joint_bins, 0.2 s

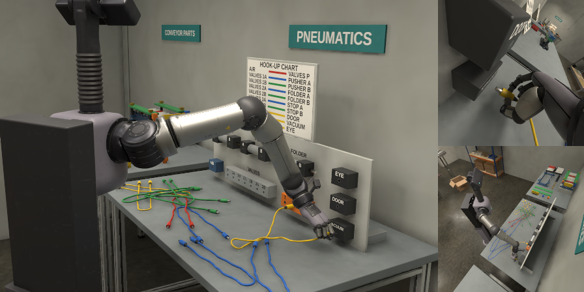R joints 121 47 0 81 89 53 -22, 436 -531 883, 24 -15 -96, -56 -83 -2, 4, tips 14 27 90, 18 48 92, 6 38 52, -8 37 46. Torso joints 825. Base. Camera -932 -947 1488, 85 48 -23, 50 -87 1

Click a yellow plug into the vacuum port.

122 125 130 124 129 131 148 0 128 128 128 128 128 128 128 128 128 128 128 128 128 128 128 128
